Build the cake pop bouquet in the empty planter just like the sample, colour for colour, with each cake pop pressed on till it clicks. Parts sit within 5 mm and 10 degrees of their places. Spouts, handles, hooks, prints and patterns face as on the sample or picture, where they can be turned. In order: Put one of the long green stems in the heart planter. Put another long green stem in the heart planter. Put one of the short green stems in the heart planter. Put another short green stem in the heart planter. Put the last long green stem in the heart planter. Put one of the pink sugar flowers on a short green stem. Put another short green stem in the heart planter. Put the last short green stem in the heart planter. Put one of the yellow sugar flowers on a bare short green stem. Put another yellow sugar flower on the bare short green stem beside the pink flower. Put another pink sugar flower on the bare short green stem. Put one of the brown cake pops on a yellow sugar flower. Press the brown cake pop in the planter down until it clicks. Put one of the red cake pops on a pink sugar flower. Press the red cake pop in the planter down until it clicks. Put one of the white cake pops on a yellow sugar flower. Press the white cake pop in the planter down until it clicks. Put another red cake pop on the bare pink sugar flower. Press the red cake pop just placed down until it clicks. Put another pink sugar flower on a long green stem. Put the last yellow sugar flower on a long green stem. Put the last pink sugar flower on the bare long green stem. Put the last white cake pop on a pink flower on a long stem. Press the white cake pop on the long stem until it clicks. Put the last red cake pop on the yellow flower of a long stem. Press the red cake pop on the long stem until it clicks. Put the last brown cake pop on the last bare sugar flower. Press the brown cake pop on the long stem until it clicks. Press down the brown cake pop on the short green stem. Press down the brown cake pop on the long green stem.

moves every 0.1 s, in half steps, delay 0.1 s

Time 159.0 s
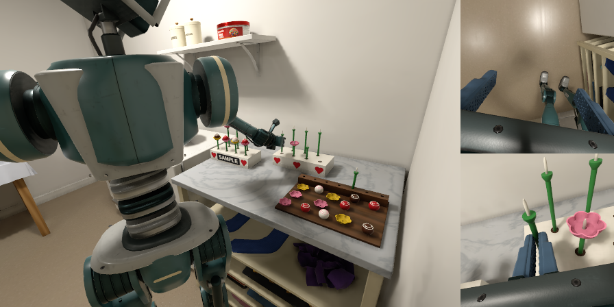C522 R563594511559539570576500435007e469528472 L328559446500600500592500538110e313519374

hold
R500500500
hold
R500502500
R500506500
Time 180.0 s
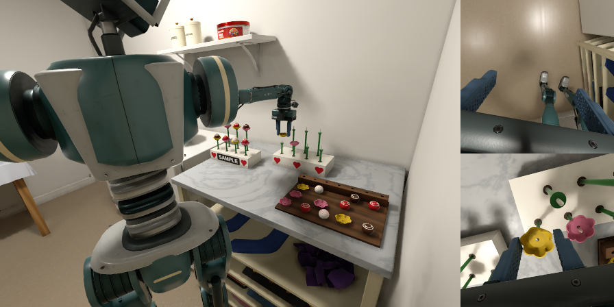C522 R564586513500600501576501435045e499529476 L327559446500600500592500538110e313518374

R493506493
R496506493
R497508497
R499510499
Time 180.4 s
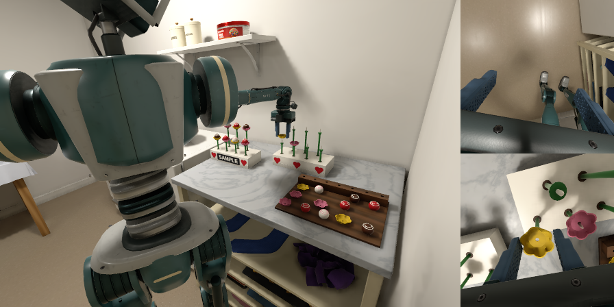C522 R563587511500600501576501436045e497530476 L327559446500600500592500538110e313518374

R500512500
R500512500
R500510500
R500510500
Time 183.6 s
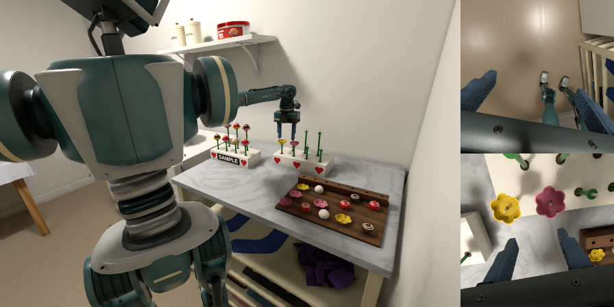C522 R564585494500600501583500444056e491532476 L327559446500600500592500538110e313518374

R510554394499478501500
R510554394499476499500
R510552394499476499500
R509552397499478501500
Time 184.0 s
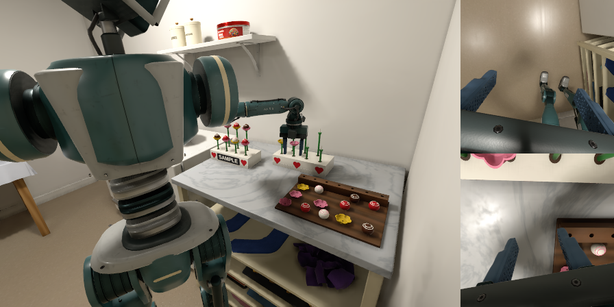C522 R566597470500600501591500459056e491542473 L328559446500600500592500538110e313518374

R508550401499480501500
R508542412499482499500e520538481
R506534431499484499500e519528485
R504524452500488500500
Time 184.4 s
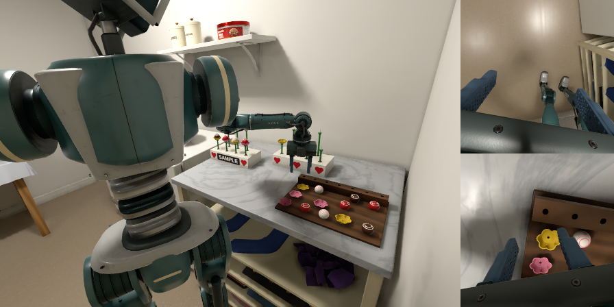C522 R568607449500600500596500473056e495552468 L328559446500600500592500538110e313518374

R503514472500494500500
R502506487
hold
hold
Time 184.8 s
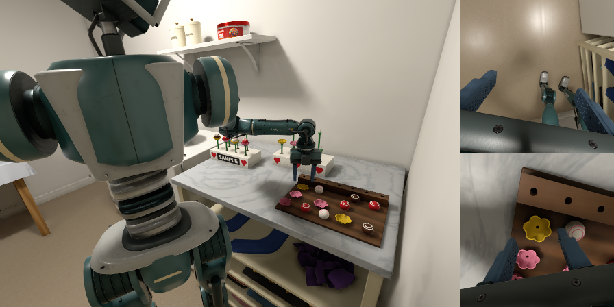C522 R569611442500600500598500479056e498555466 L328559446500600500592500538110e313518374

hold
R500510503
R500522503499498501500
R501536501
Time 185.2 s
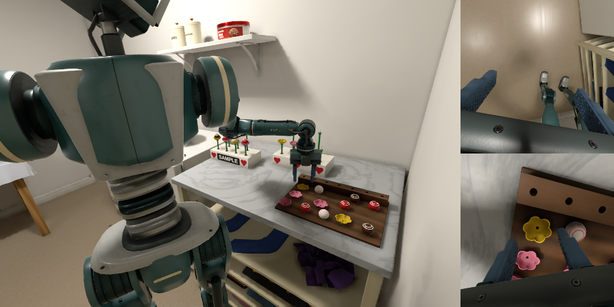C522 R569612442500600500598500479056e498555466 L327559446500600500592500538110e313518374

R501542499
R500534500
R500522500500500500497
R500512500
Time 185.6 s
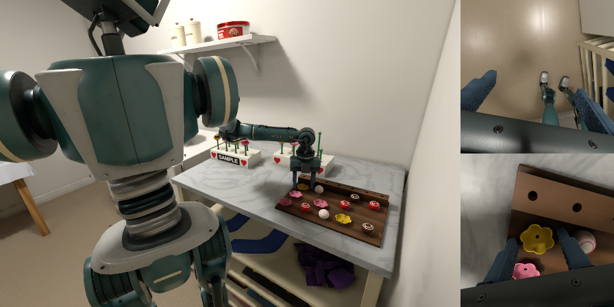C522 R569620442500600500598500480056e498558464 L328559446500600500592500538110e313518374

hold
R500502500500500500497
hold
R500500500500500500497
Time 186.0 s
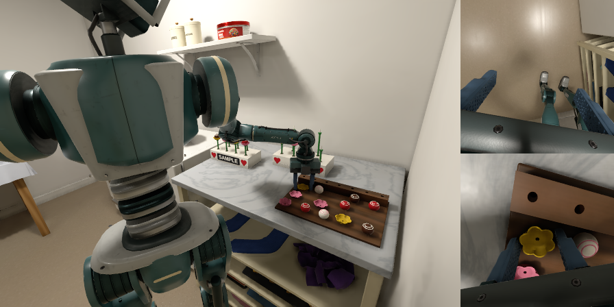C522 R569621442500600500598500480050e498559464 L327559446500600500592500538110e313518374

hold
R500500500500500500497
hold
R500498500
R500488500
R500474500501500499497
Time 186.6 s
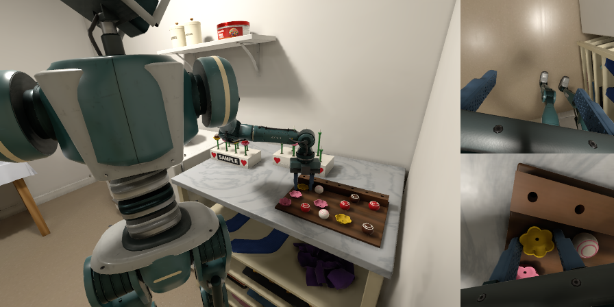C522 R569621442500600500598500480046e498559464 L328559446500600500592500538110e313518374

R503452503
R505434511500502500500
R519426537499508501500
R532424563499514501500
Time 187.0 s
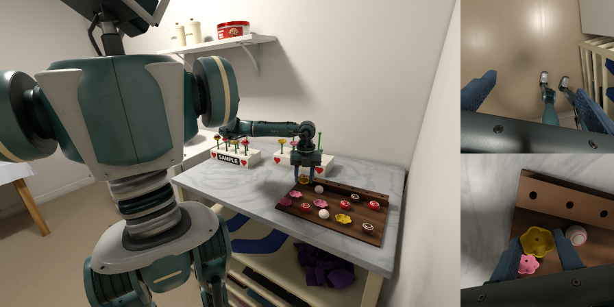C522 R570611443500600500598500479045e498555466 L327559446500600500592500538110e313518374

R543430580500516500500
R547438587500518500500
R547442590500520500500
R546446594500522500500
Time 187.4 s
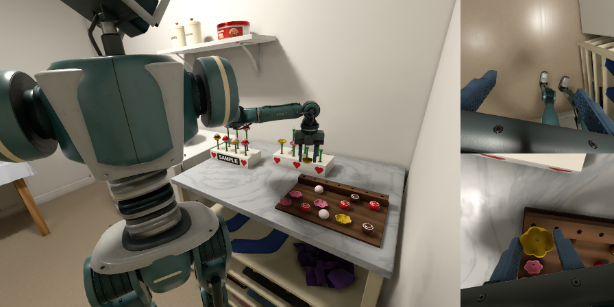C522 R578596459500600499595500468045e504546470 L327559446500600500592500538110e313518374

R543454600500528500500
R537466600501532499500
R529480591501532499500
R522490578501528499500
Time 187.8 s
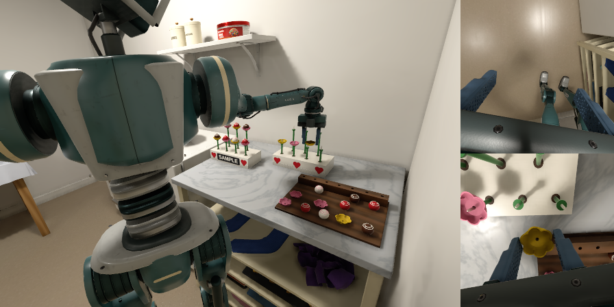C522 R588585480500600499586500449045e513536472 L328559446500600500592500538110e313518374

R514496555503522500500
R506500533503514500500
R502502514
hold
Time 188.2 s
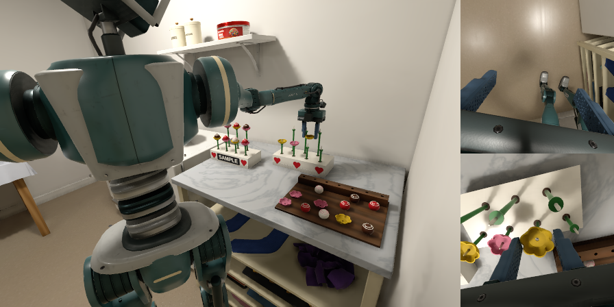C522 R591584493499600499576500436045e519532472 L328559446500600500592500538110e313518374

hold
R500500500
hold
R497502497
R494506494500502500500
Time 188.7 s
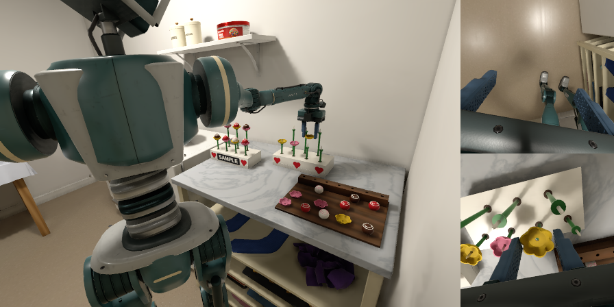C522 R591584494500600500576500435045e520532472 L327559446500600500592500538110e313518374

R493508493
R493508493
R494506494
R496506493
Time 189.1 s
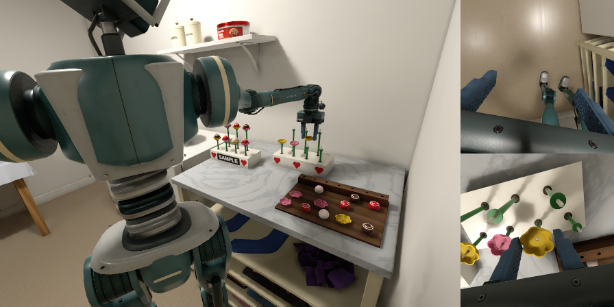C522 R590586492500600500576500435045e518533472 L327559446500600500592500538110e313518374

R495506491e491498503
R493506493
R496508496
R499510499
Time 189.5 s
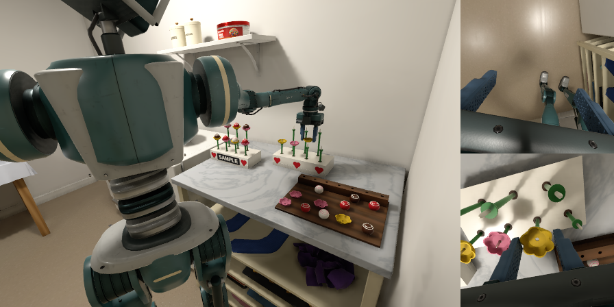C522 R589587490500600500576500435045e516533472 L327559446500600500592500538110e313518374

R500512500
R500512500
R500510500
R500510500
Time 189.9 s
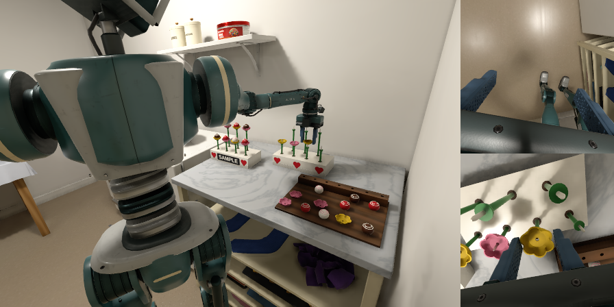C522 R589589490500600500576500435045e516534472 L328559446500600500592500538110e313518374

R499512499
R499512499
R500510500
R499510501
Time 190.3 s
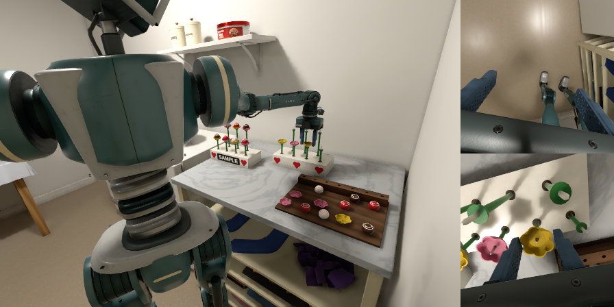C522 R588592490500600500576500435045e516535472 L327559446500600500592500538110e313518374

R500512500
R500512500
hold
R500500500
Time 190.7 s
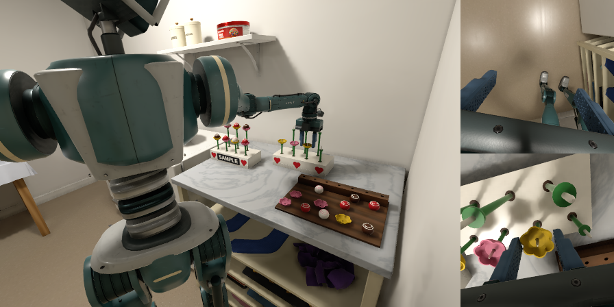C522 R588594490500600500576500435045e516536471 L327559446500600500592500538110e313518374

hold
hold
hold
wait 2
R500500500500500500508
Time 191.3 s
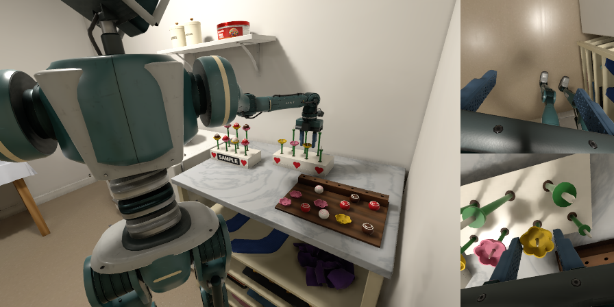C522 R588594490500600500576500435045e516536471 L327559446500600500592500538110e313518374

hold
hold
hold
hold
hold
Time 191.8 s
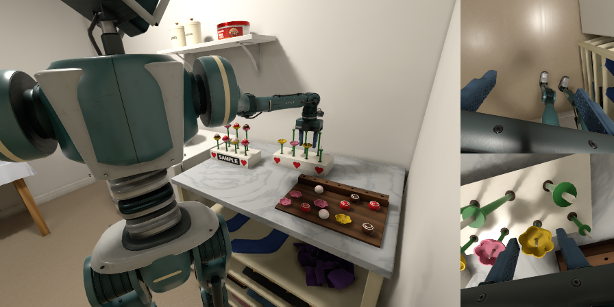C522 R588594490500600500576500435053e516536471 L327559446500600500592500538110e313518374

R500490500
R501476499500500500503
R497458494500498500500
R490448484
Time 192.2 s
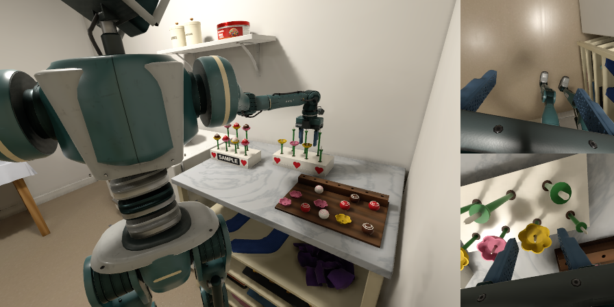C522 R588590490500600500576500435056e516535472 L328559446500600500592500538110e313518374

R471476455500492500500
R454512425500486500500
R446534408499484501500
R443538405499484501500
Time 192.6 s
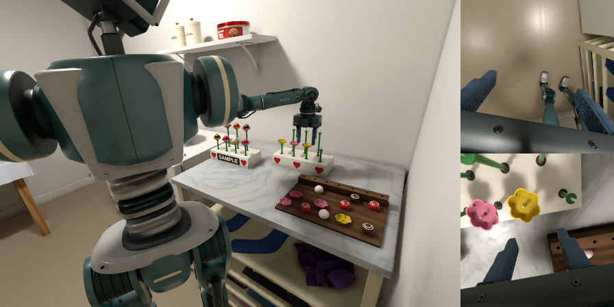C522 R581587478500600500580500440056e508536473 L327559446500600500592500538110e313518374

R443538405500486500500e446534493
R444538404500486500500e452532490
R443538402499484501500e458536485
R443538402499484501500e461536482
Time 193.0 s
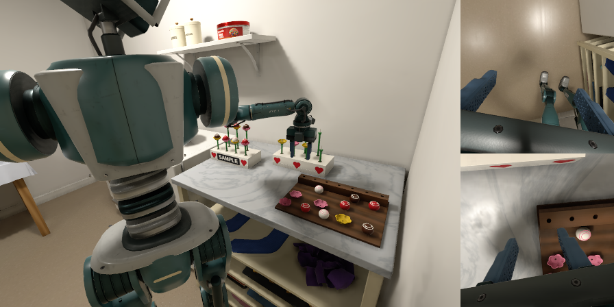C522 R569595458500600501586500450056e496544472 L327559446500600500592500538110e313518374

R444538404497484500500
R444538407497484500500
R444536407500484500500
R447534410500486500500
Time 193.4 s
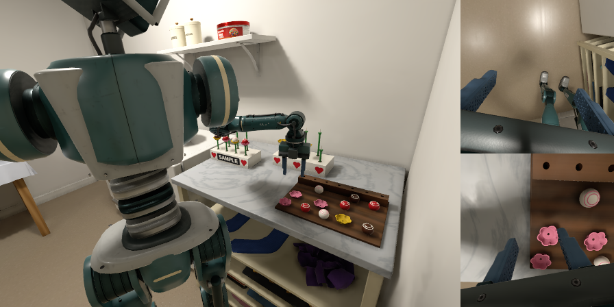C522 R556604437500600500592500461056e488552467 L327559446500600500592500538110e313518374

R454530423499488501500
R463524438499490501500
R476516457500494500500
R484510474500496500500
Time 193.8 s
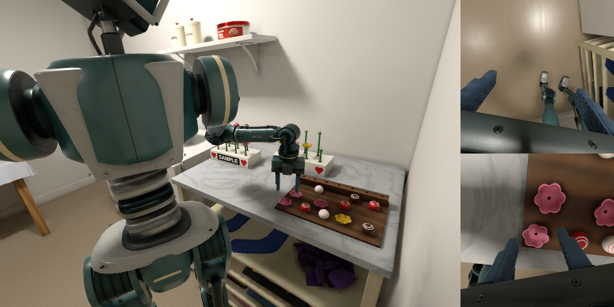C522 R547610421500600500595500469056e484560462 L327559446500600500592500538110e313518374

hold
R499502499
R500500500
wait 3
R500512500
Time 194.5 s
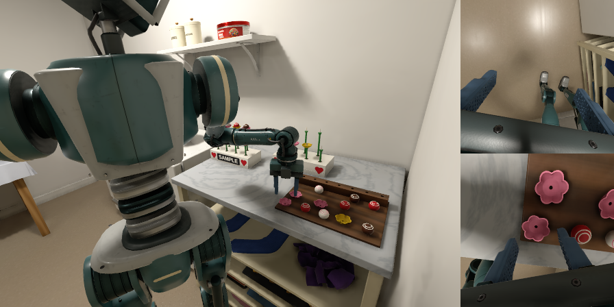C522 R545610419500600500595500470056e483562460 L327559446500600500592500538110e313518374

R499524501
R499536501
R500542500
R500536500
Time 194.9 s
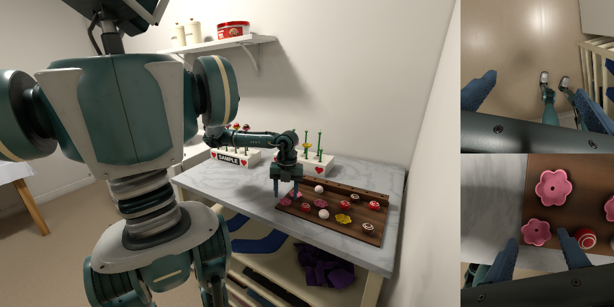C522 R545615419500600500595500470056e482563459 L327559446500600500592500538110e313518374

R500522500500500500497
R500512500
R500506500500500500497
hold
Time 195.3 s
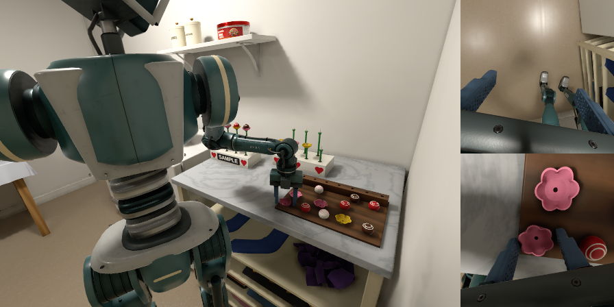C522 R545621419500600500595500470053e481564458 L327559446500600500592500538110e313518374

R500500500500500500497
hold
R500500500500500500497
hold
hold
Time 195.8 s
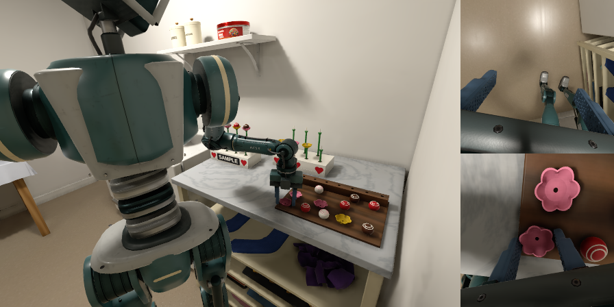C522 R545621419500600500595500470047e481564458 L327559446500600500592500538110e313518374

R500488500e505492509
R501474501500500500497
R504452504
R510434510500502500500
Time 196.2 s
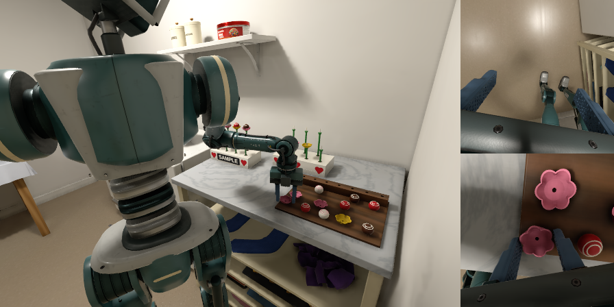C522 R545617419500600500595500470046e482563459 L328559446500600500592500538110e313518374

R530432535500506500500
R555442561500512500500
R570452577499516501500
R573460582500516500500
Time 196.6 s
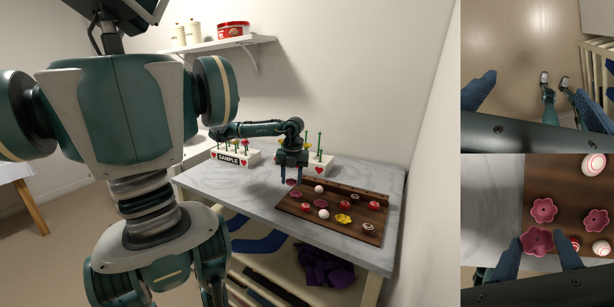C522 R554603429500600500593500464045e487558464 L327559446500600500592500538110e313518374

R574462584500516500500
R576462582500516500500
R577462584501516499500
R577464584501516499500
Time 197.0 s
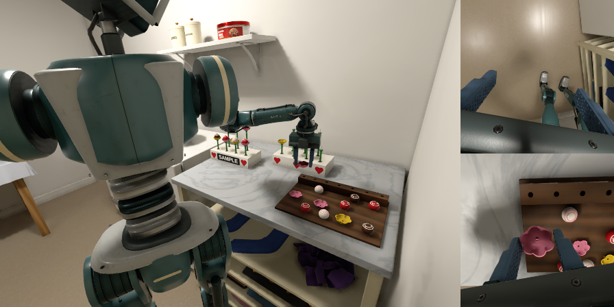C522 R571595447499600499588500453045e498550469 L327559446500600500592500538110e313518374

R576464585501516499500
R576466585501516499500
R576474585501516499500
R574480584503514500500
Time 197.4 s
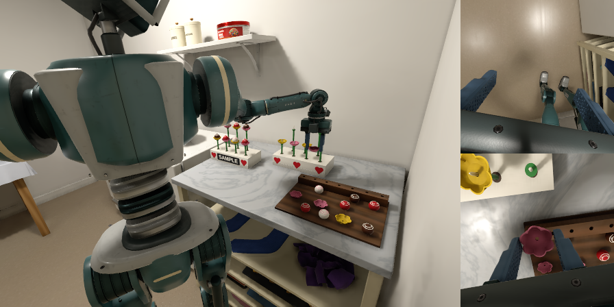C522 R588587465500600499582500442045e511542471 L327559446500600500592500538110e313518374

R566488572503510500500
R555494561501506499500
R536500543501504499500
R521502527
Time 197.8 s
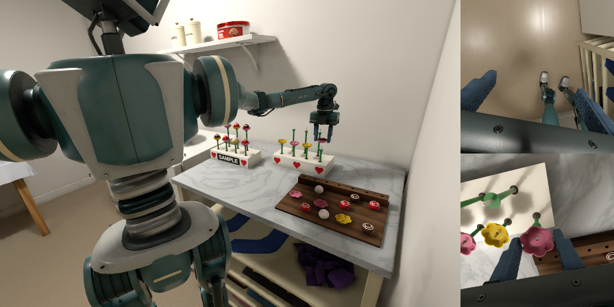C522 R601584480500600499577500437045e526535468 L328559446500600500592500538110e313518374

R510502513503502500500
hold
hold
R499500501
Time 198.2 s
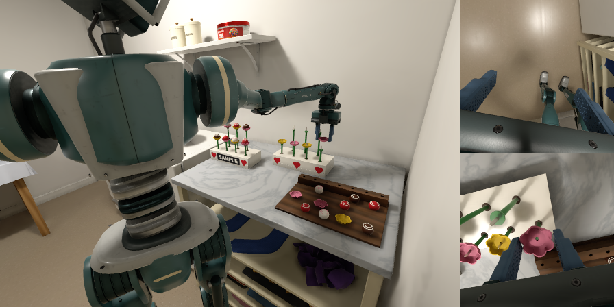C522 R603584482500600500576500435045e530533466 L327559446500600500592500538110e313518374

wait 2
R499502499
R496504496
R494506494500502500500
R495506491
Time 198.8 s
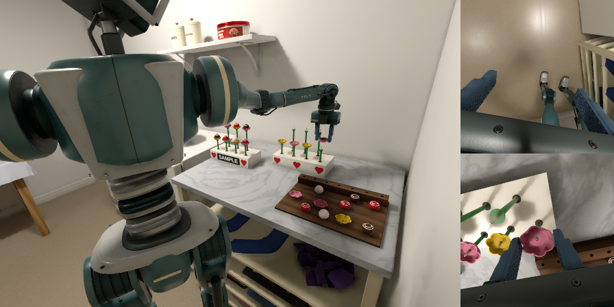C522 R602585482500600500576500435045e529534467 L328559446500600500592500538110e313518374

R495506491
R493506493
R493506493
R493504493
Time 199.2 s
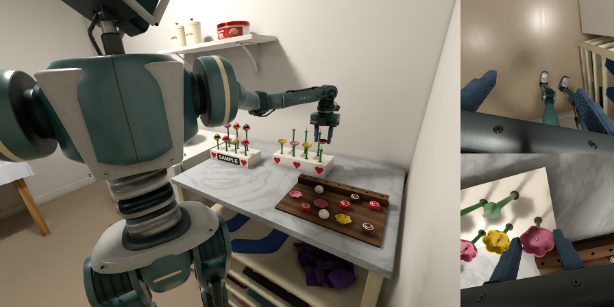C522 R601586480500600500576500435045e527535467 L328559446500600500592500538110e313518374

R494506494
R497508497
R499510499
R500512500
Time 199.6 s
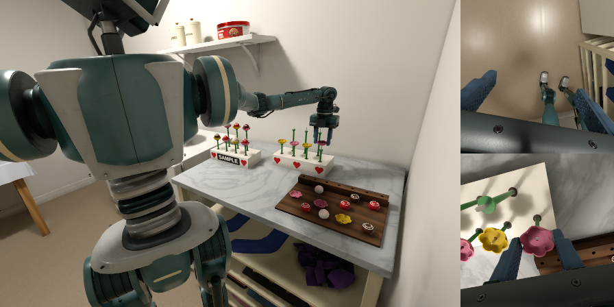C522 R600588479500600500576500435045e526536467 L328559446500600500592500538110e313518374

R500512500
R500510500
R500510500
R500512500
